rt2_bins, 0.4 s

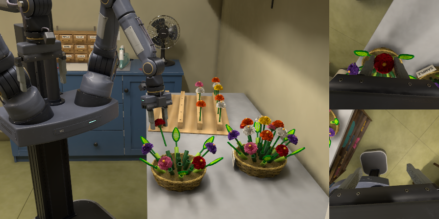R 389 -217 1204, 0 0 -100, 0 -100 0, 110. L 447 191 965, 20 -4 -98, 18 98 0, 45. Base. Camera 1312 -613 1512, -67 64 -38, 69 73 2

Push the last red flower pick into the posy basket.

0 128 128 128 128 128 128 0 137 126 113 128 126 128 173 128 128 128
